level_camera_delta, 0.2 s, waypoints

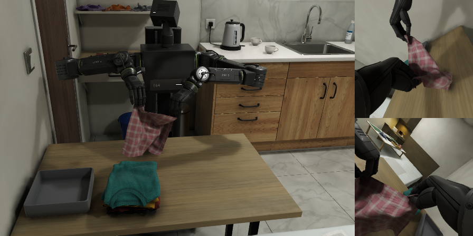R -134 478 1159, 14 95 -27, 47 -30 -83, 0, tips 13 42 101, 18 47 105, 3 46 104, -11 42 102, -24 45 92. L 0 544 1212, -17 97 -17, 69 24 68, 0, tips 14 -39 102, 16 -49 106, 3 -44 104, -11 -41 102, -23 -43 92. Base. Camera 1489, 1 42 91, 100 -2 0

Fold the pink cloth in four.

R528491503499501498500t504521487i499485493m501494497r500500500l500500500 L535476499499504502500t503476486i501520491m500506497r500500500l500500500
